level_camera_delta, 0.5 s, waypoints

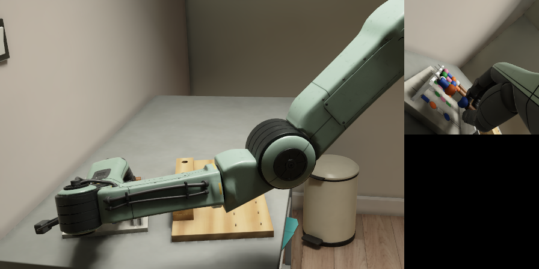R -199 506 974, 20 78 59, -7 -59 80, 10, tips 19 41 148, 30 69 150, 8 70 150, -14 51 67. Camera 567, -2 35 94, 100 5 0

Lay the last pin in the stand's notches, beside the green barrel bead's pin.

R501510500500500494490t499507498i499497499m500496499r500500500
